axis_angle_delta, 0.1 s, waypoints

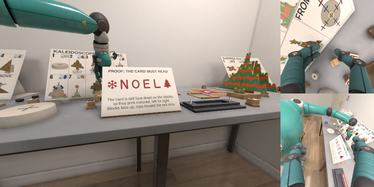R 290 -256 348, 23 89 -40, 95 -11 30, 126, tips 0 -75 146, 12 74 147, -12 74 147. L 689 53 91, 43 4 -90, -67 -66 -35, 37, tips 0 27 146, 12 -27 146, -12 -27 146. Base. Camera 180 -20 129, 96 -21 -21, -21 -98 0

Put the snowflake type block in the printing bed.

right position: 0.0 0.0 0.0
left position: -2.1 0.0 -1.0; rotation: 0.75 0.28 -0.60 35.6; thumb: 0.0 0.0 0.0; index: 0.0 -0.1 0.0; middle: 0.0 0.0 0.0
